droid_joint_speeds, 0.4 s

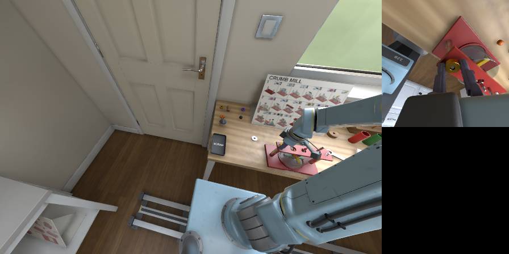R joints 56 18 37 132 -30 40 -69, 380 -148 131, 0 0 -100, 80 -59 0, 25. Torso joints 461. Base. Camera 12 202 660, 58 14 -80, 23 -97 0

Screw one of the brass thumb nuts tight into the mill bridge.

[-0.43, -0.04, -0.44, -0.04, 0.25, -0.04, 1.91, 1.00, 0.000, 0.000, 0.000, 0.000]
